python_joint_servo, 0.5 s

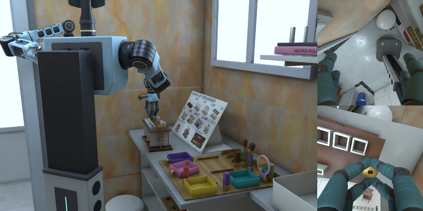R joints 55 -1 -46 47 -145 91 161, 575 -64 151, 0 0 -100, 63 77 0, 0, tips 19 -4 131, 19 6 131, -19 5 131, -19 -2 130. L joints 148 82 -122 122 110 -107 131, 353 336 450, 0 0 -100, 0 -100 0, 112, tips 19 66 131, 19 -66 131, -19 -66 131, -19 66 131. Torso joints 860. Base. Camera -952 -696 568, 91 35 -21, 36 -93 -1
right.servo_j([0.956, -0.010, -0.799, 0.825, -2.524, 1.595, 2.818])
right.gripper.move(0.000)
right.move_thumb(0.019, -0.004, 0.131)
right.move_index(0.019, 0.006, 0.131)
right.move_middle(-0.019, 0.005, 0.131)
right.move_ring(-0.019, -0.002, 0.130)
left.servo_j([2.576, 1.432, -2.128, 2.137, 1.919, -1.872, 2.291])
left.gripper.move(0.112)
left.move_thumb(0.019, 0.066, 0.131)
left.move_index(0.019, -0.066, 0.131)
left.move_middle(-0.019, -0.066, 0.131)
left.move_ring(-0.019, 0.066, 0.131)
torso.move(0.860)
base.move(0.000, 0.000, 0.000)

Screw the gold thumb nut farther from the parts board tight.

right.servo_j([0.968, 0.002, -0.838, 0.828, -2.485, 1.589, 2.584])
right.gripper.move(0.007)
right.move_thumb(0.019, -0.013, 0.131)
right.move_index(0.019, 0.013, 0.131)
right.move_middle(-0.019, 0.013, 0.131)
right.move_ring(-0.019, -0.013, 0.131)
left.servo_j([2.577, 1.435, -2.127, 2.139, 1.919, -1.874, 2.291])
